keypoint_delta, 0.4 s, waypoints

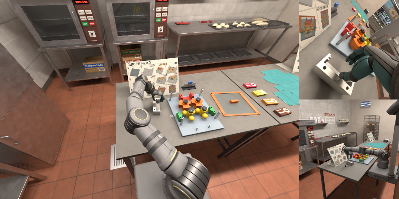R 59 622 576, 1 100 0, 100 -1 0, 33, tips 12 17 105, 18 62 105, 3 63 106. Base. Head -12 47. Camera 713, 0 73 68, 100 0 0

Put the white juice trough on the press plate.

R480509492497500503497501500t500500500i500500500m500499500 B500500500
